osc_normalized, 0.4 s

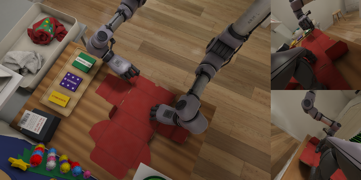R 360 -134 53, 2 41 -91, 3 91 41, 27, tips 15 17 108, 23 73 110, 5 43 75, -11 40 66, -27 38 60. L 442 100 17, 1 -1 -100, -2 100 -1, 79, tips 15 2 124, 25 -93 125, 5 -93 125, -15 -94 122, -38 -93 108. Base. Camera 656 106 890, -27 -20 -94, -53 85 -3

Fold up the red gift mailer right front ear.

[0.000, 0.242, 0.012, 0.133, -0.010, 0.001, 0.62, -0.001, 0.010, 0.001, 0.000, 0.000, 0.000, 0.000, 0.000, 0.000, 0.000, 0.000, 0.000, 0.000, 0.000, 0.000, 0.000, 0.000, 0.000, 0.000, 0.000, 0.000, -0.33, -0.001, -0.012, -0.004, 0.000, 0.000, 0.000, 0.000, 0.000, 0.000, 0.000, 0.000, 0.000, 0.000, 0.000, 0.000, 0.000, 0.000, 0.000]
